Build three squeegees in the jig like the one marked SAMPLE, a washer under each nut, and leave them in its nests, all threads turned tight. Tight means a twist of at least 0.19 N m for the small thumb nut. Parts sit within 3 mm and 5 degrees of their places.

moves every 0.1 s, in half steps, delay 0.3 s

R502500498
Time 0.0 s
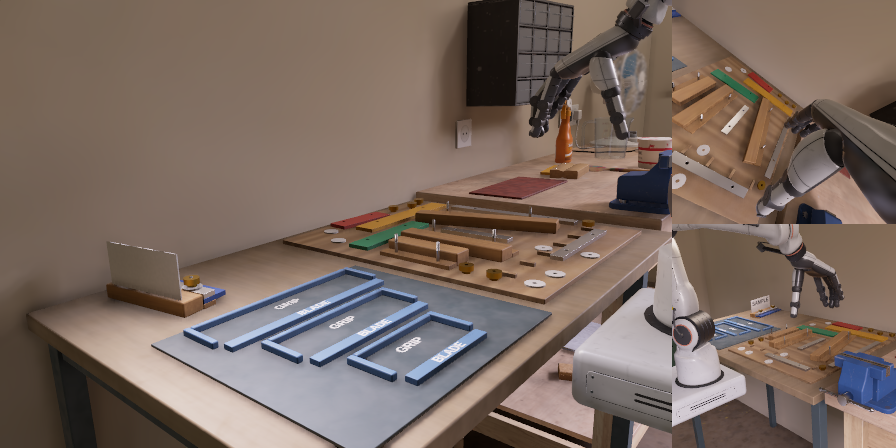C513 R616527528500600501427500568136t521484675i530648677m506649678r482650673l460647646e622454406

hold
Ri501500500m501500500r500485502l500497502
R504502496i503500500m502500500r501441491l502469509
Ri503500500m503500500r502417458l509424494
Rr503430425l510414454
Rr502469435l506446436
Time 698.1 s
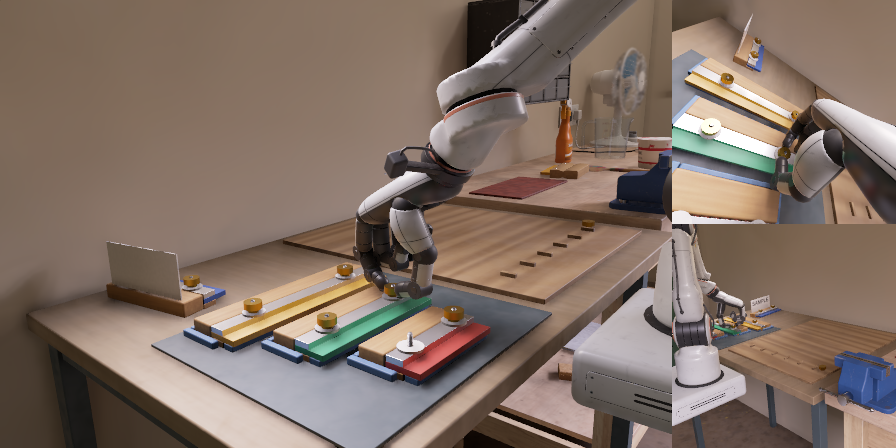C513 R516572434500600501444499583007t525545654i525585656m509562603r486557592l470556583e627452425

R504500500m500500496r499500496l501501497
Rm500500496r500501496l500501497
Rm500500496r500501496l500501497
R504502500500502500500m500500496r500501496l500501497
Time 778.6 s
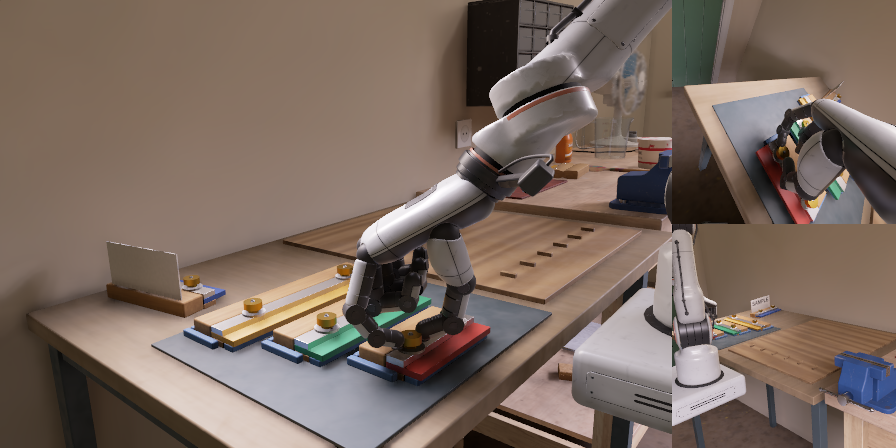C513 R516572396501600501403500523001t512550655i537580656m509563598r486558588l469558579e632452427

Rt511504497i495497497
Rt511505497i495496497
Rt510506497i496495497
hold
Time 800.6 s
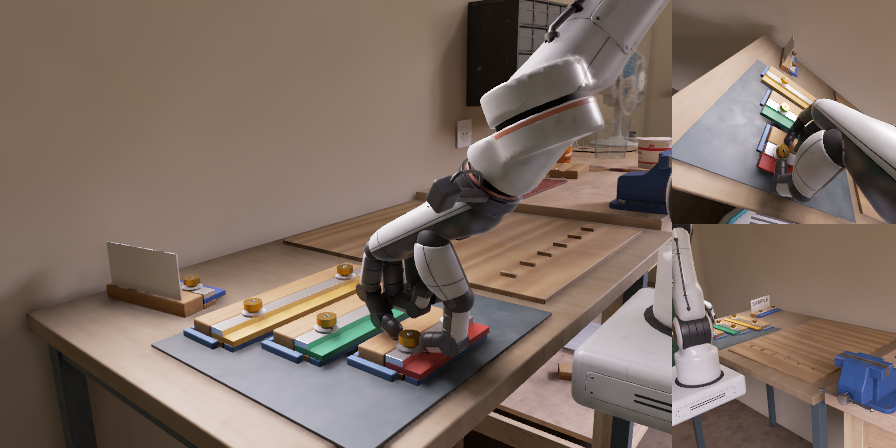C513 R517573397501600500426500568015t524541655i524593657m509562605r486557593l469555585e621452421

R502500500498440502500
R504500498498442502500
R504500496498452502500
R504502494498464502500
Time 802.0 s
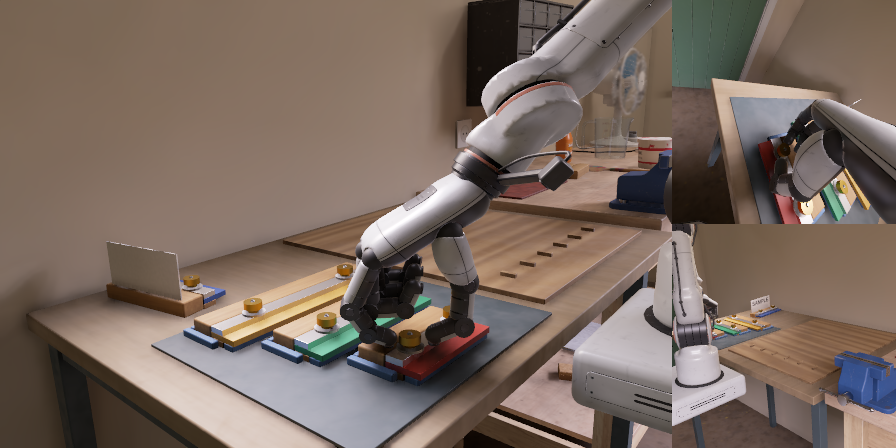C513 R517573397500600499400500499015t524541655i524593657m509562605r486557593l469555585e635452428

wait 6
R504506494502500498500
R502506494
hold
hold
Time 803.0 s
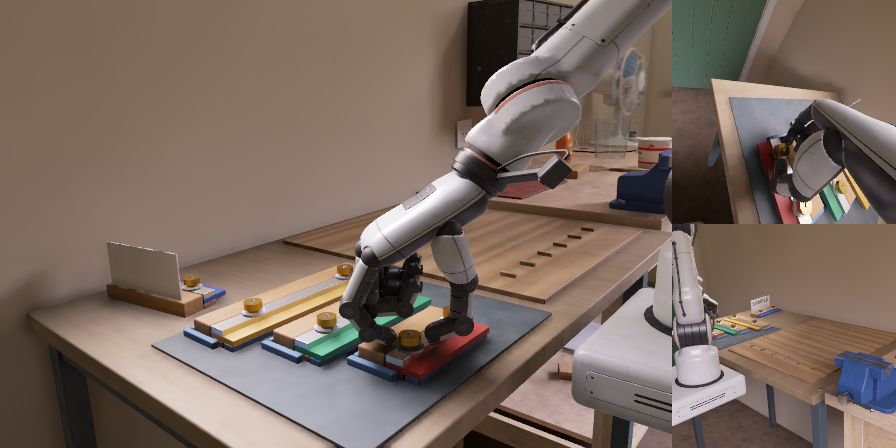C513 R517573397501600500400501499015t524541655i524593657m509562605r486557593l469555585e635452427

hold
Rt500503500i501495500
hold
Rt500503500i500495500
Rt500503500i500495500
Ri500499500
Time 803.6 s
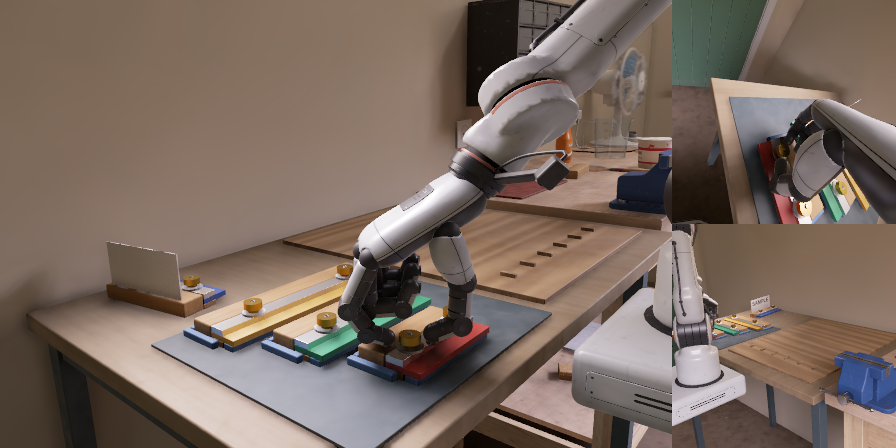C513 R517573397501600500400501499013t524542655i525590657m509562605r486557593l469555585e634452427

Rt500503500
Rt501503498i501495497m500500499l501500499
Rt501511495i502486494m500500496r500501497l501501496
Rt502518491i504479489m500499495r500500496
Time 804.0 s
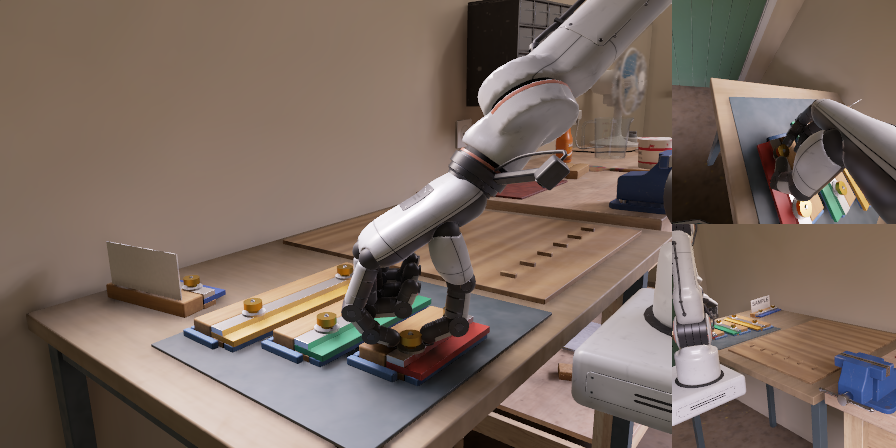C513 R517573397501600500400501499008t524546655i525588657m509562605r486557593l470555585e635452427

Rt502521490i504478488m500500495r500500496l501501496
Rt503522490i505477488m500500495r500500496l501501496
Rm500500496r500500496
Rm500500496r500501496l500501497
Rm500500496r500501496l500500497
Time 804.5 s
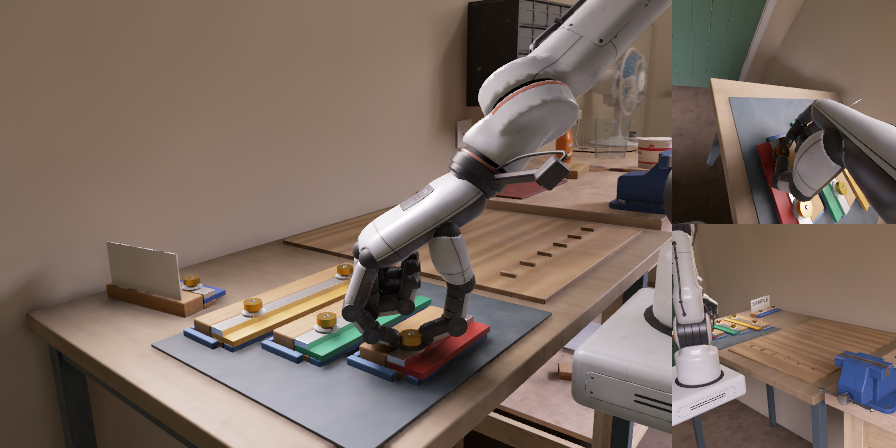C513 R516573397501600500400501499007t524546654i525586657m509562600r486557589l470557580e635452427

Rm500500496r499501496l500501497
R506506494502506498500m500500496r499501496l500501497
R506506496502514498500
R506506496502520498500m500501497r500502498l500501498
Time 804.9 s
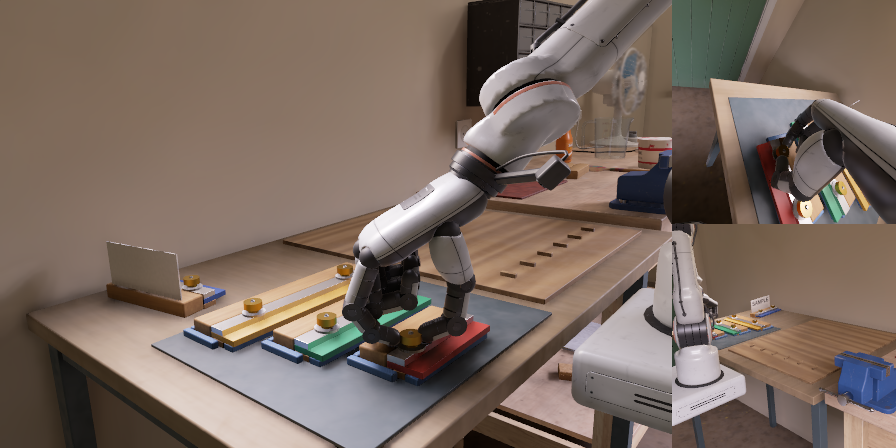C513 R516573397500600500400500499007t524546654i525586657m509562593r486558583l470558576e635452427

R506506498502524498500
R506504498500524498500
R506504498500522498500m500501499r499502499l500500499
R504504496502522498500
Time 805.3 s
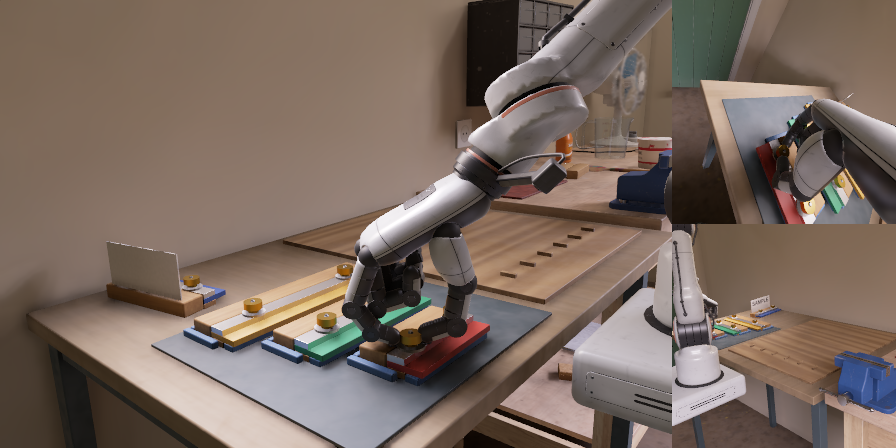C513 R516573397500600501401500512007t522546654i525585657m509563590r486560580l469559573e634452427

R504504496502524498500
R504502496502524498500
R504502496500522498500
R504504494500522498500
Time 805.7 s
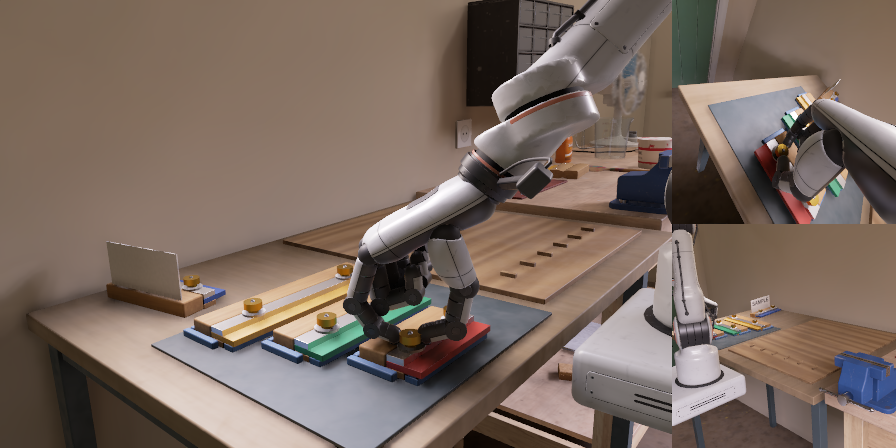C513 R517573397500600500405499530006t522547654i525584657m509564589r485561580l468559572e631452427

R504502496500522498500
R504504496502522498500
R504504496502524498500t508520491
R504504494500520496500
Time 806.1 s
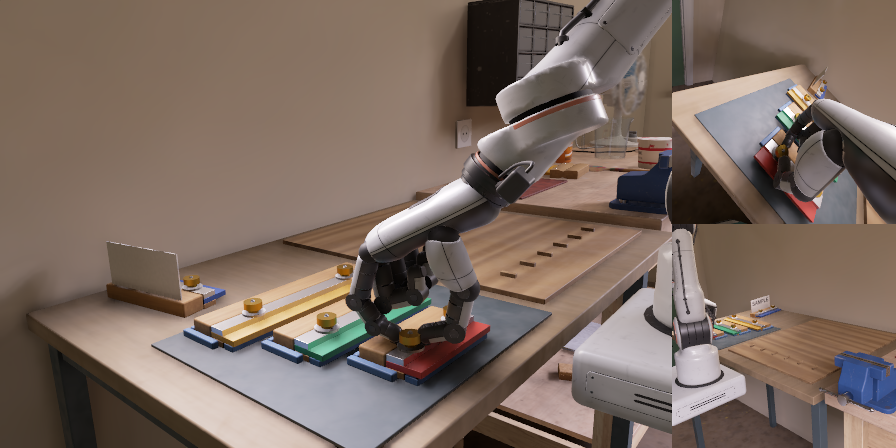C513 R517573397499600500411499545005t520548654i526584657m509564589r485561580l468559572e628452425

R502502494500514496500i503483490
R500500494500510498500
R500500494500508500500
R500500494500508500500t509520490
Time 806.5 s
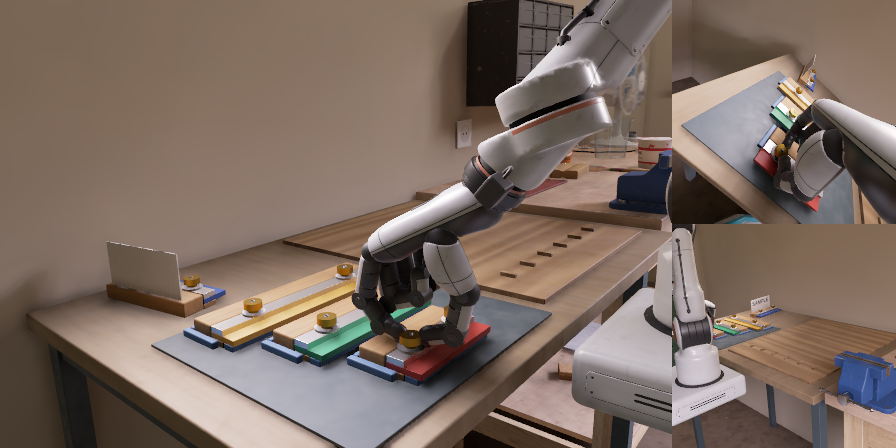C513 R517573397500600501418500558003t521548654i526581655m509564589r485561580l468559572e624452423

R500500494500508500500
R500500494500508500500
R500500494502508500500
R498500492502508498500
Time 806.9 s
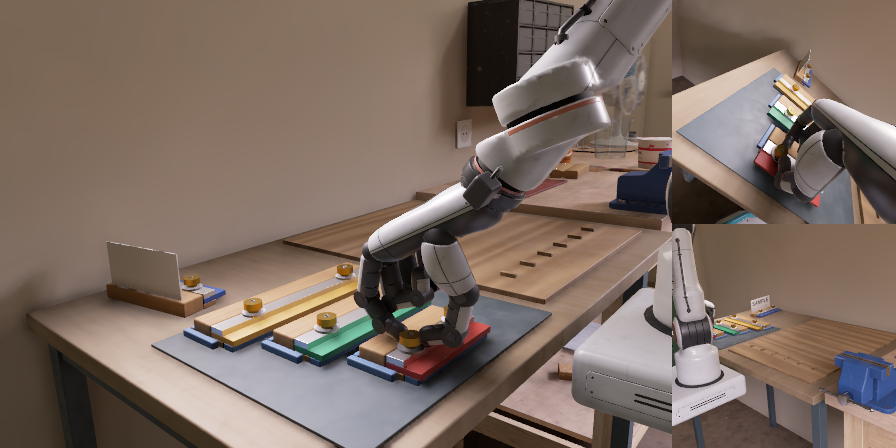C513 R518573397500600500422500562003t520548653i526581655m509564589r485561580l468559572e623452422

R498500492500508498500
R496500490500506500500t509518492i503485493
R494502490500506500500t505517493i503484493
R494504490502510500500
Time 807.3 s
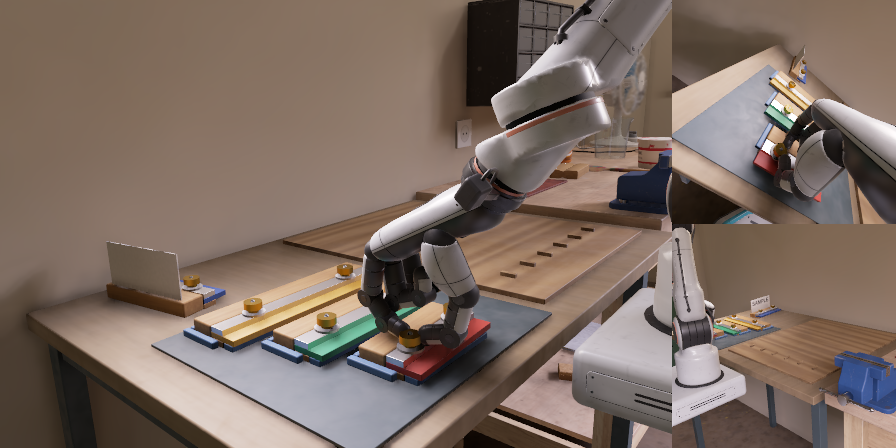C513 R518573398500600500426500567000t522552651i527578652m509564589r485561580l468559572e622452422

R494504490502516498500
R496504490502520498500
R496504490500522498500t506518493i503484492
R496506490500522498500
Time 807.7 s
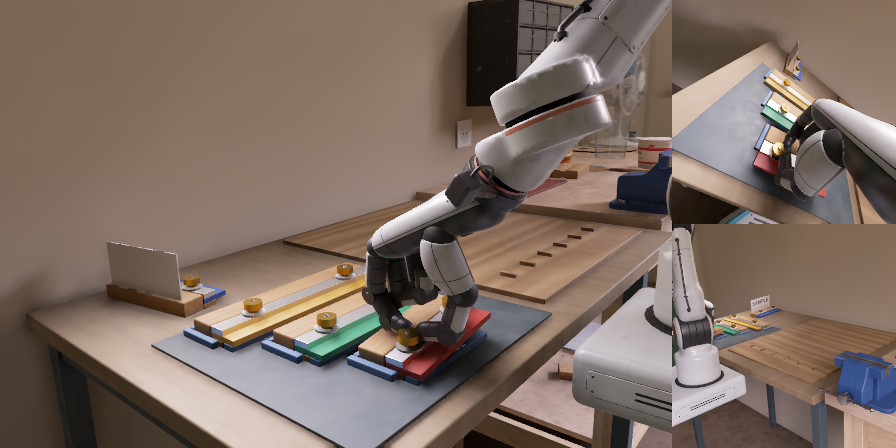C513 R518573398500600501433499574000t521554651i527576653m509564589r485561580l468559572e620452420

R494506490502522498500
R494506490502516498500t508518492i503483491
hold
Rt509514493i503484492
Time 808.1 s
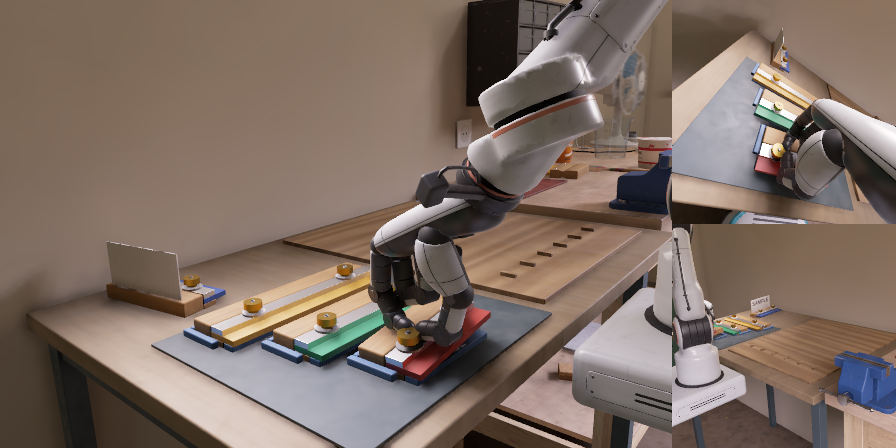C513 R518573398500600501447499585000t518559650i528574652m509564589r485561580l468559572e616453417

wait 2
R497504488t509512495i503487494m500500502r500500501l501499501
R497502488t506500500i500499499m500501505r500498506l501499502
Rt504486503i498514503m499499512r500496512l501498507
Rt505481505i497519503m499499509r500498507l501497510
Rt507479506i497519504
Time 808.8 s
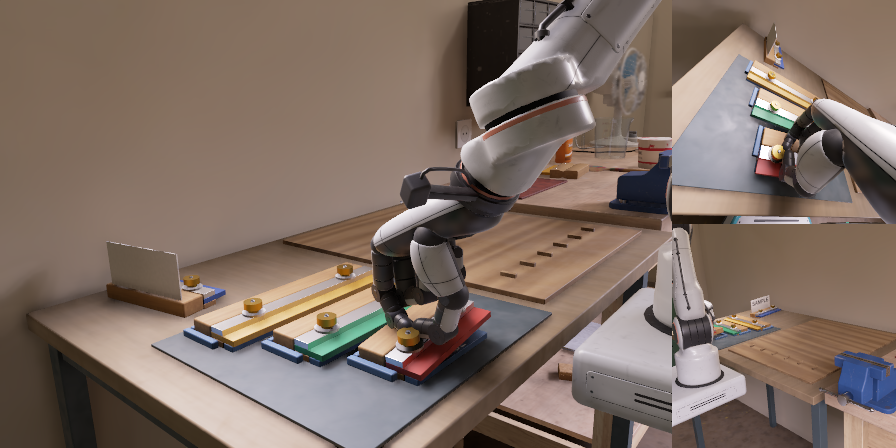C513 R518573398500600500449500586000t518560651i527573653m509564590r485561580l469559573e615453417

Rt507485504i498512502m500500503r500500503l501499505
Rt505495500i500502501m500500503r500500503
R502500498500498500500t501502499i500498500m500500503r500500503l501500502
R504502498500488500500m500500503r500499502
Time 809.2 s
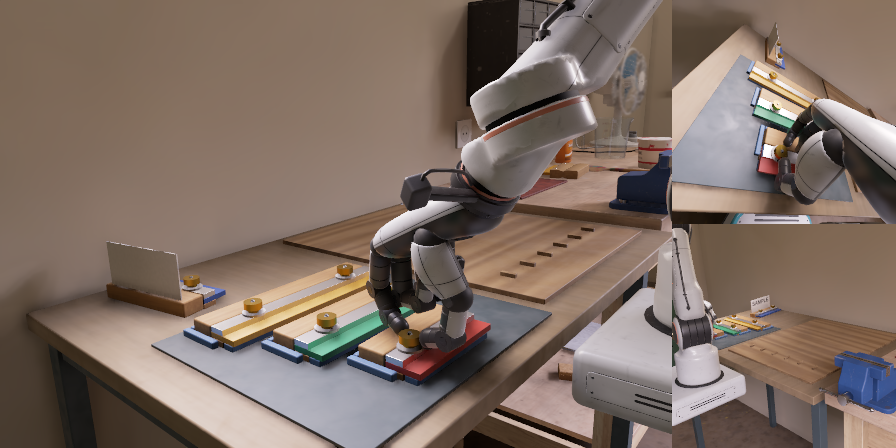C513 R517573396500600501449500586017t523540656i524593656m509563600r486558589l469556583e614453416

R504504500500474500500t499504499
R502502500498458500500m500500502
R502500500498444500500
R502500500498438502500
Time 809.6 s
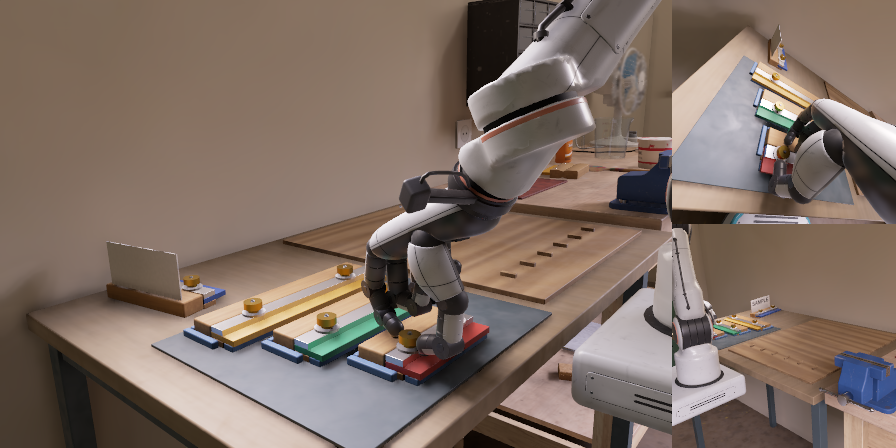C513 R517573396501600501443500582017t525539655i524593657m509562603r486557593l470555585e616453417

R502500500498440502500m500500501
R502500500498438502500
R502500498498440502500
R504500498498448502500
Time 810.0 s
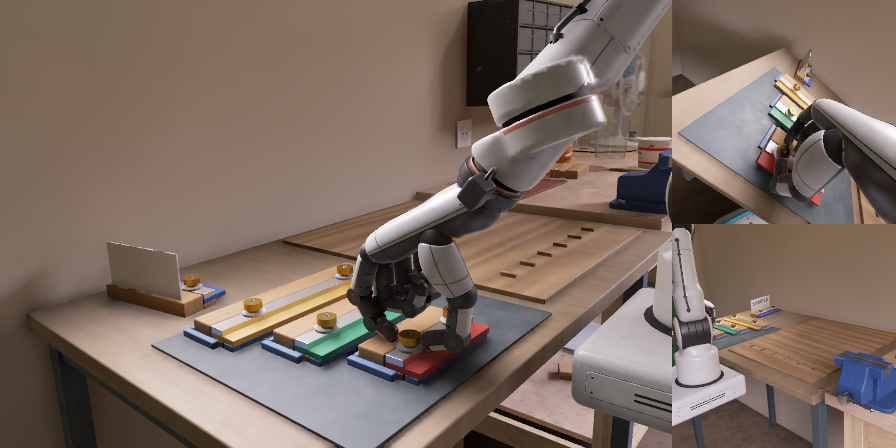C513 R517573397501600501415501552015t525541655i524593657m509562605r486557593l470555585e626452424

R504500498498458502500
R504504496498464502500
R504504494498468502500
R504504494498472500500
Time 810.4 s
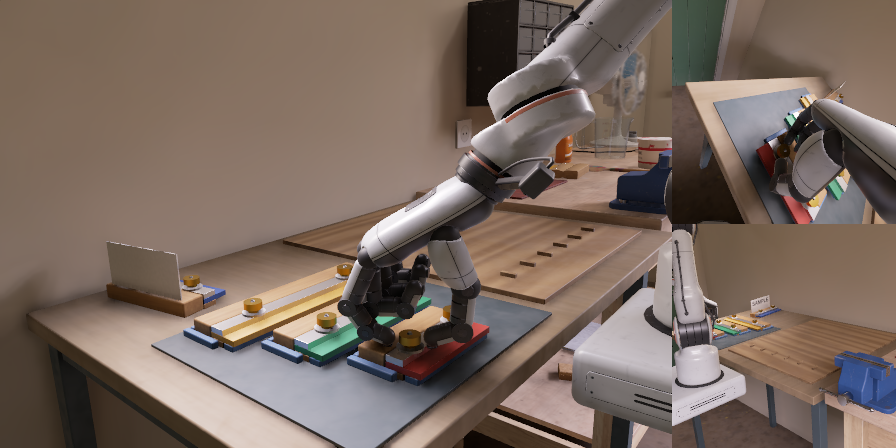C513 R517573397501600501401501513015t524541655i524593657m509562605r486557593l470555585e634452427

R504502494498478502500
R502502492498488502500
hold
hold
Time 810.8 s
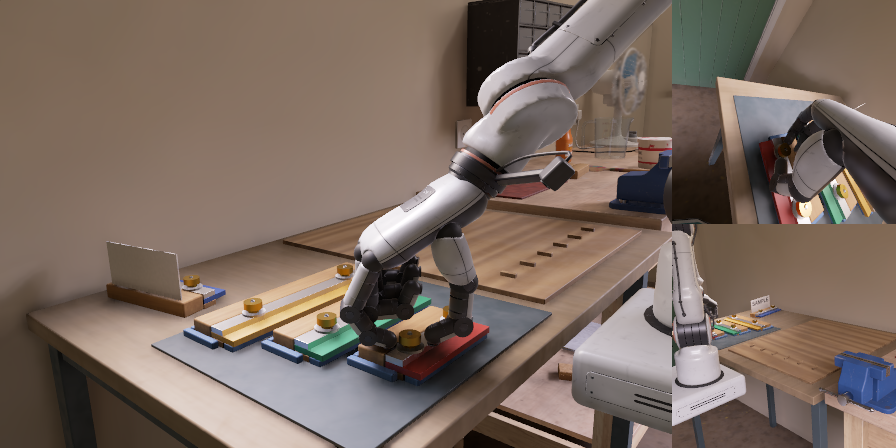C513 R517573397501600500401501489015t524541655i524593657m509562605r486557593l470555585e635452427

hold
hold
hold
hold
hold
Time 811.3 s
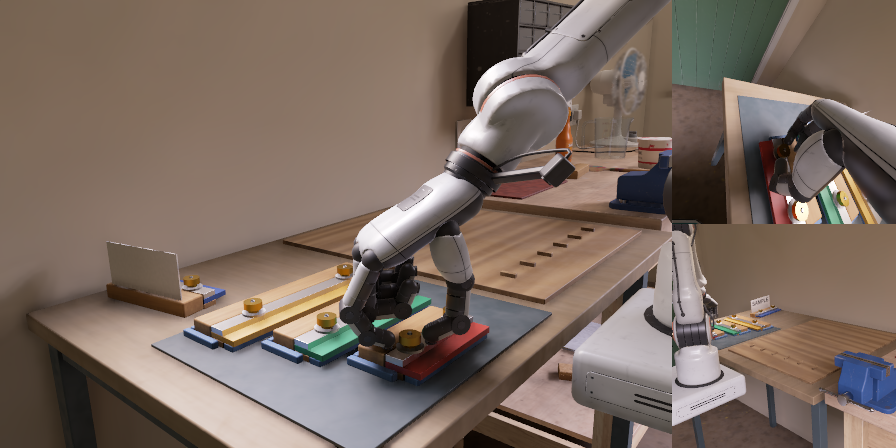C513 R516573397500600499401500486015t524541655i524593657m509562605r486557593l470555585e635452427

hold
R506502492502500500500
R506500492
R506500492502500498500
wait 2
R504504492
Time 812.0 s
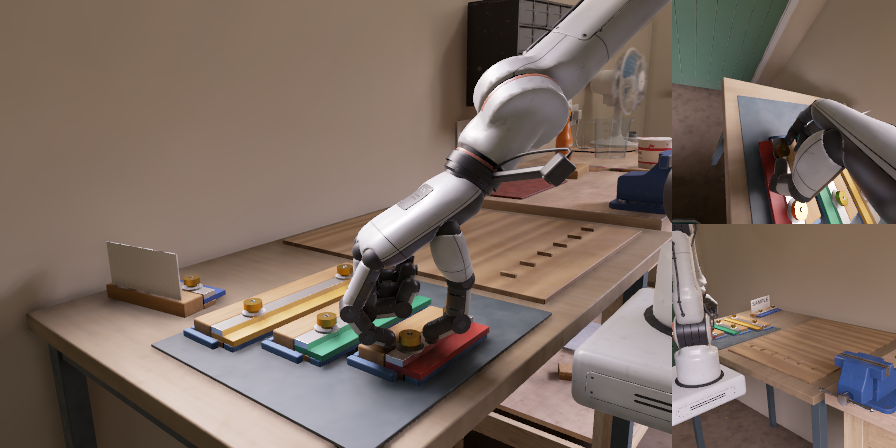C513 R517573397501600500401501486015t524541655i524593657m509562605r486557593l470555585e635452427

Rt500502500i500497500
Rt500504500i501495500
R506504492t500504500i501495500
Rt500503500i501495500
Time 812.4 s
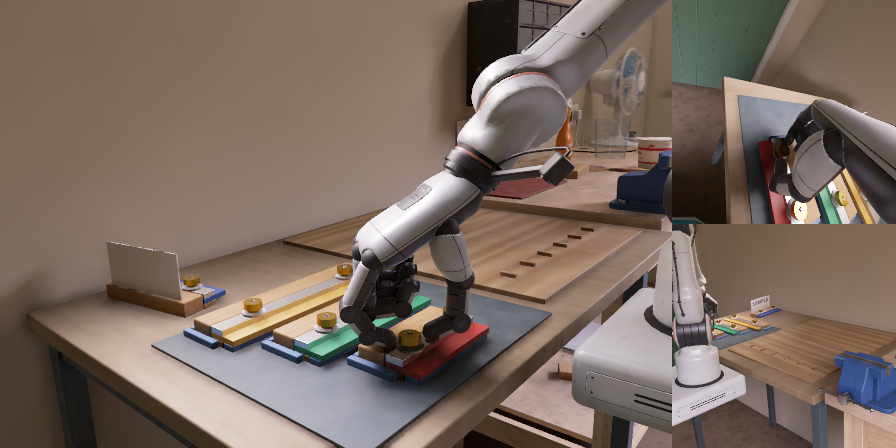C513 R516573397501600500401501486015t524541655i524593657m509562605r486557593l470555585e635452427

Rt500502500i500495500
Rt500502500i500500499
Rt500502498i500495497l500500499
Rt501510494i502487493m500500496r500501497l500500497
Rt502518491i504479489r500500496l501500496
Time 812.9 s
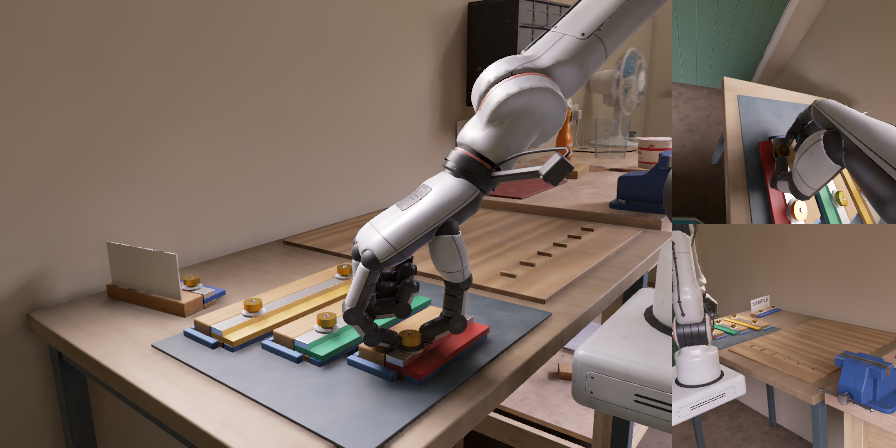C513 R516573397501600500401501486008t525546655i525588657m509562605r486557593l470555585e635452427

Rt502520490i504478488m500500495r500500496l501501496
Rt502521490i504478488m500500495r500500496l501501496
Rt502521491r500501496l501501496
Rm500500496r500501496
Rm500500496r500501496l500501497
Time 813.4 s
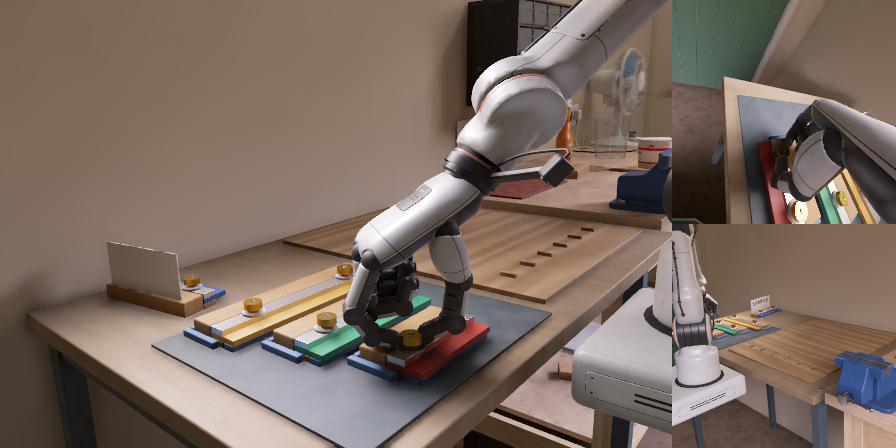C513 R516573397501600500401501486007t525546653i525587656m509562600r486557589l470556581e635452427

hold
Ri505477488m500500496r500501496l500501497
R506504492502510498500m500500496l500501497
R508506492502520498500
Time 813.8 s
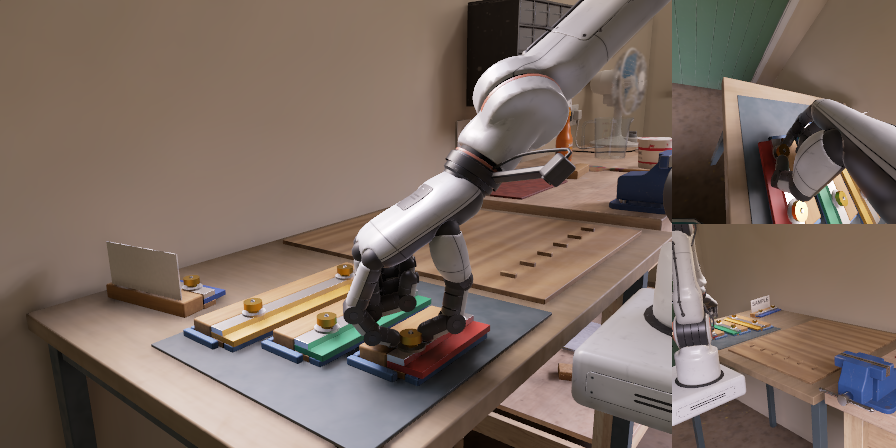C513 R516573397500600500401500486007t525547654i525587657m509562594r486558584l470557576e635452427

R506504492502522498500i495478487m500502498r499502498l500501498
R506504494502522498500
R506504494502522500500
R504502494502522500500t504520491i490480487r500501499
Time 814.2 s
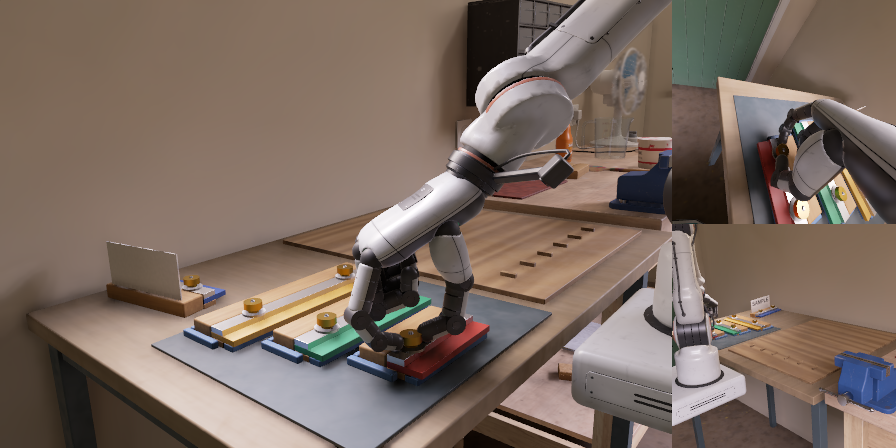C513 R516573397500600500400500496005t524547654i537585657m509562590r486559581l469559573e635452427

R504502494502520498500t506520491i490480487
R504504496500520498500
R504504498500522498500t509519491i493478486
R506504498502524498500
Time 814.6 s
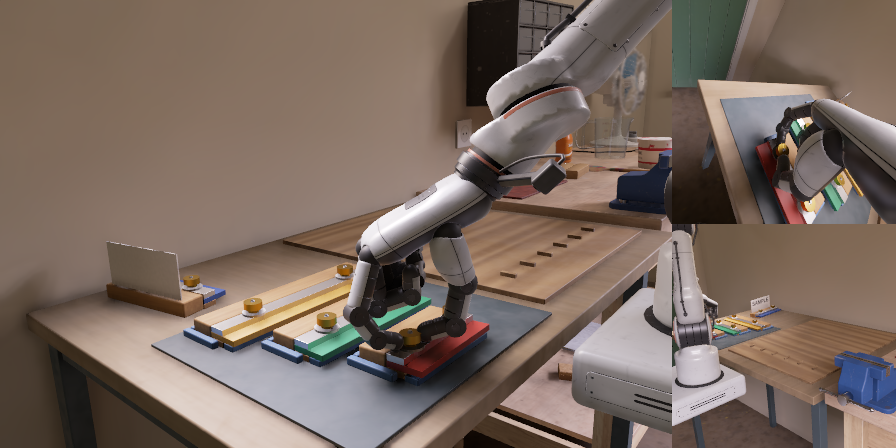C513 R516573397500600501401500513004t522548653i540584657m509564589r486560579l469559572e633452427

R504504496502522498500i503480488
R504504494502522498500
R504502494500524498500
R502502494500524498500
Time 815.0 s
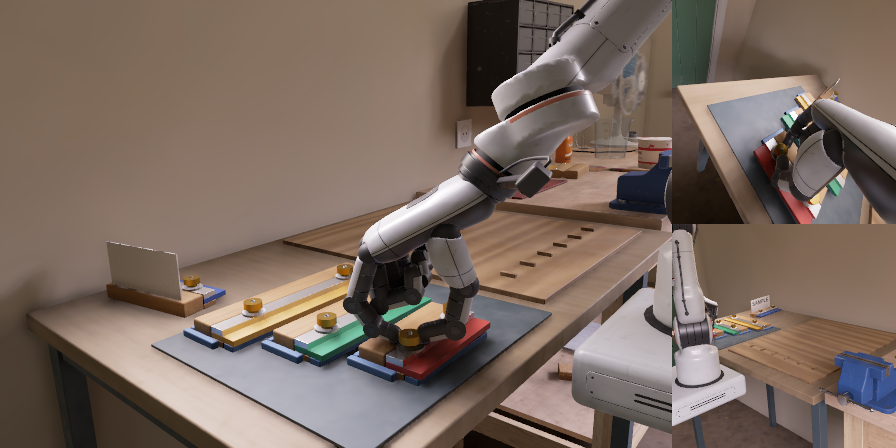C513 R517573397499600501405499530005t525548653i525584657m509564589r486561579l469559572e631452427

R502502494500522498500
R502502494502522498500
R502502494502518498500
R500502492500512498500
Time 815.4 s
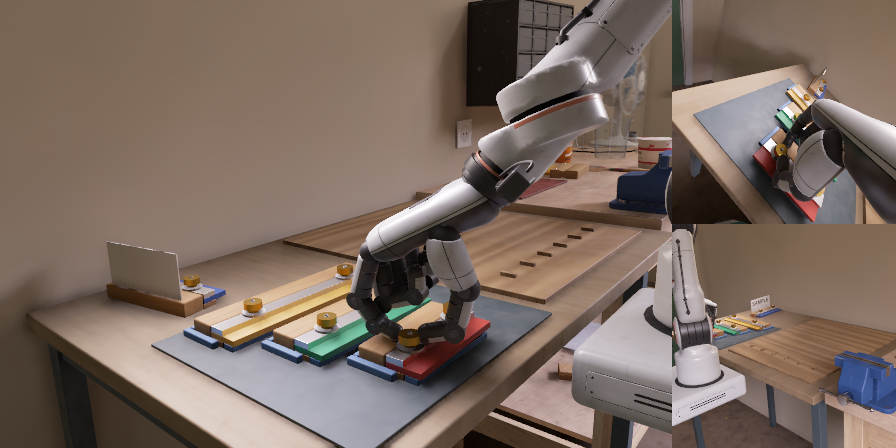C513 R517573398499600501411499546005t523548653i525584656m509564589r486561579l469559572e628452425

R500502492500508498500
R500502492500508498500
R500502492500508496500
R500502492500510496500
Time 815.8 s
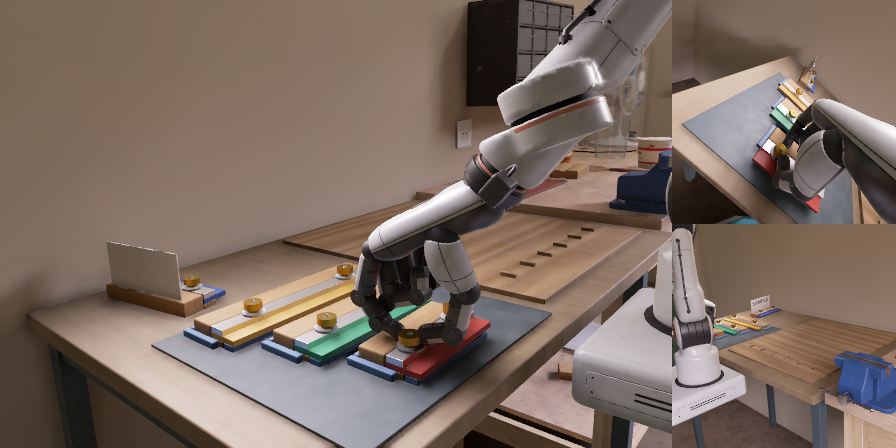C513 R517573398499600501417499555005t522548653i525584656m509564589r486561579l469559572e625452424

R500502492500516498500
R500502492500520498500
R498502492500522498500t510519492m500500499
R496502490500522498500t504519492i504480489
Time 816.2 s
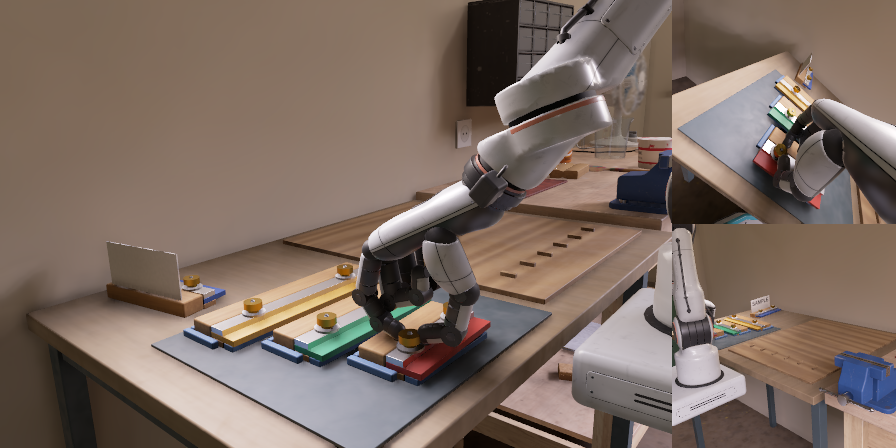C513 R518573398500600501421499561004t522549653i525584656m509564589r486561579l469559572e623452423

R496504490500514498500
hold
Ri502481489
Rt507513494
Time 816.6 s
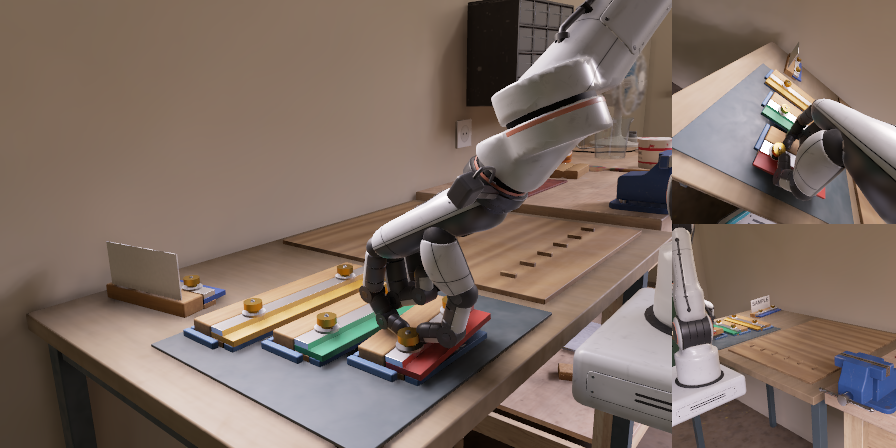C513 R518573398500600501432499573000t521553651i527582655m509564589r486561579l469559572e620452420

R502500498500500500500t505506498
Ri499484491
Rt504510496i499481490
Rt505511495
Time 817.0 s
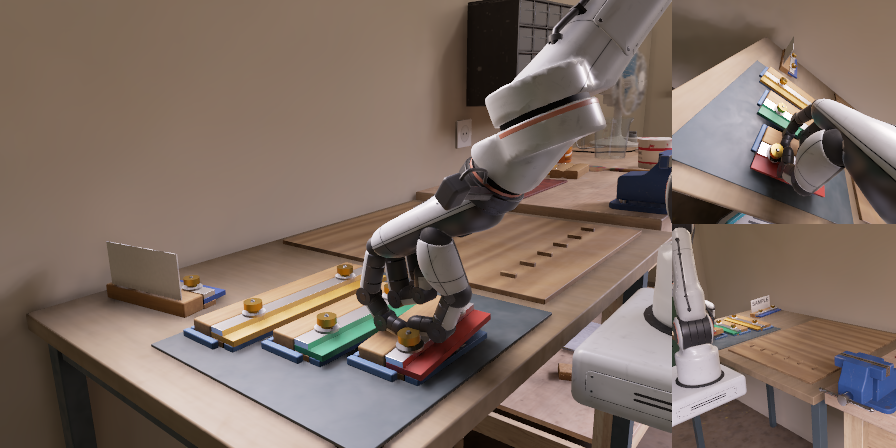C513 R518573399500600501433499574000t523563648i531578654m509564589r486561579l469559572e620452420

R502502492t506513495i504482491
Rt506512494r500501499l500501500
Rt505508496i503486493m500501497r500501497l500501498
Rt505505497i503489494
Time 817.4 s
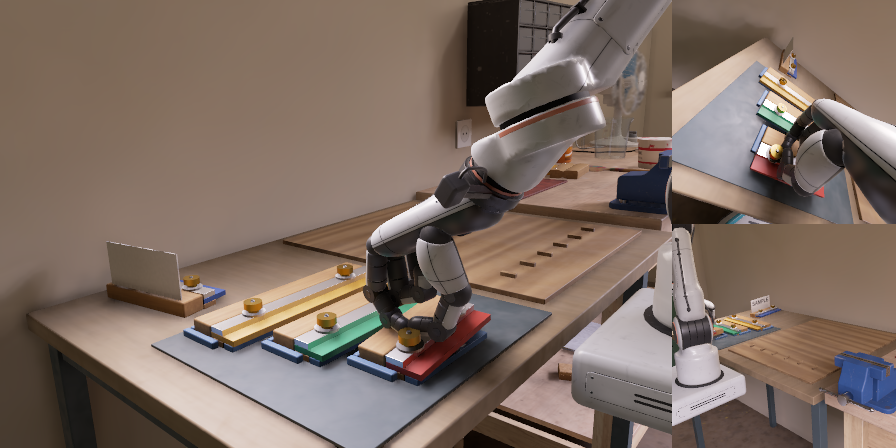C513 R518573399500600501433499574000t521561650i527575654m509564588r486561579l469559572e620452421

R502502492t504500499i502495497m500499501r500499501l501499501
R502500492t503488502i500508500m500499508r500498506l501497506
Rt501478505i496518502m500499513r500497511l501496509
Rt502477506i497519502m500499510l501497512
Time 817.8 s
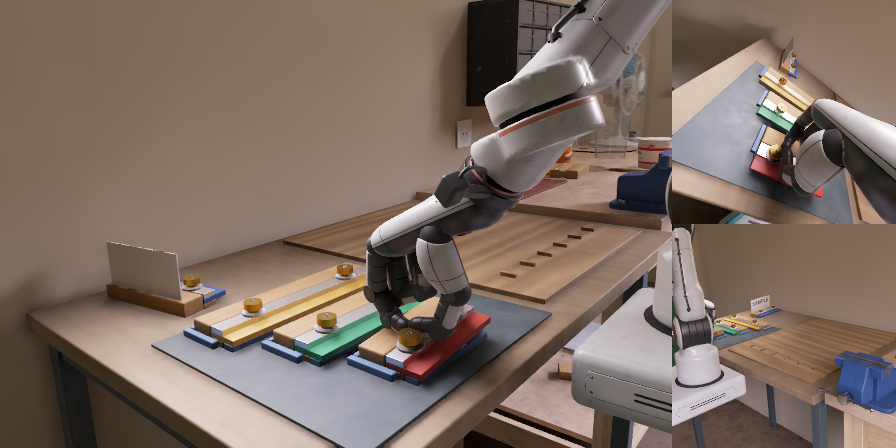C513 R518573400500600501433499575000t522561650i528576655m509565586r486561577l468560570e621452421

Rt503480506m500500509
Rt503491501i499503500m500499507r500500503
Rt500500499r500500503
Rt499504498i499499500m500499503r500500503
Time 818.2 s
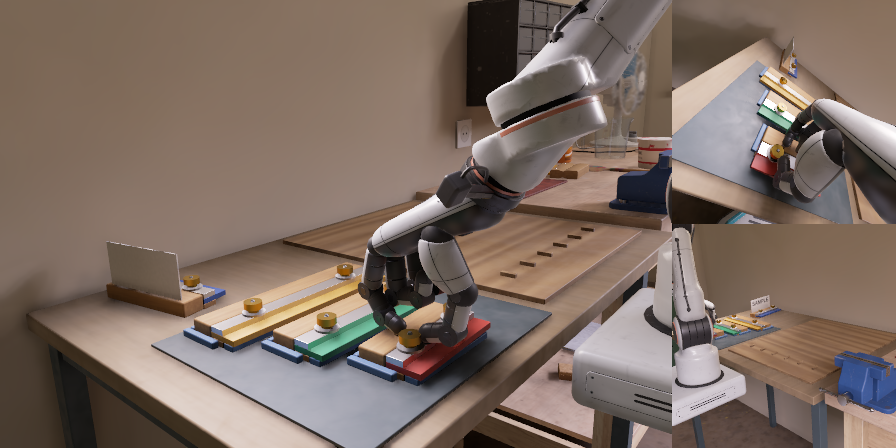C513 R518573399500600501433499574017t523540655i526593657m509563599r486558588l469555582e620452420

R502502498500490500500t499505499r500500503
R502504496500476500500i500499500
R500502494500462500500t500502500r500499502
R500502494500448500500t500502500i500498500
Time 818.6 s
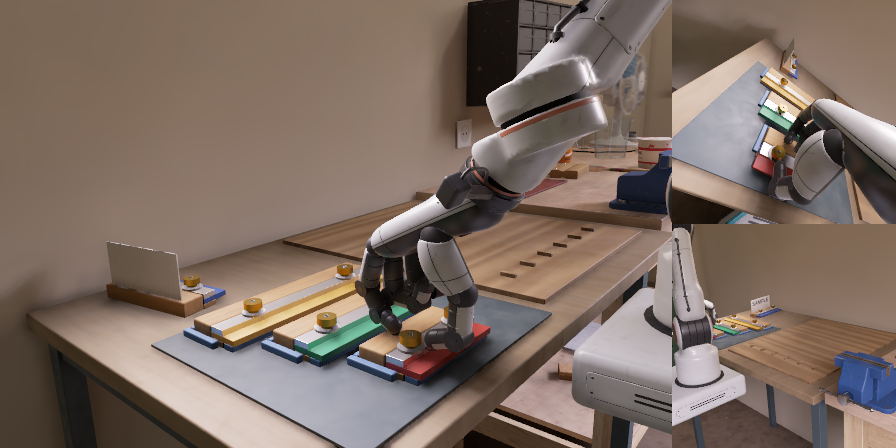C513 R518573399500600501432499573019t524538655i524594657m509562605r486558592l469556585e621452421

R500500492498442500500
R500500492498442502500
R500500492498444502500
R502502492498448500500
